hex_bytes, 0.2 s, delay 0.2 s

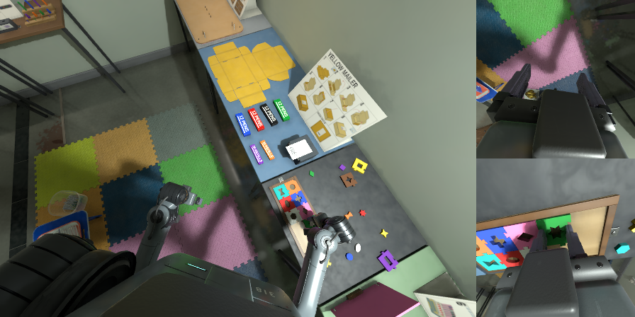R 353 806 -58, 0 100 0, 39 0 -92, 40. L -228 776 58, 0 100 0, 96 0 -29, 94. Base. Camera 834, 0 95 31, 100 0 0

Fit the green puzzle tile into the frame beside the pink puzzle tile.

802808794800800800257800800800800800800000800800800
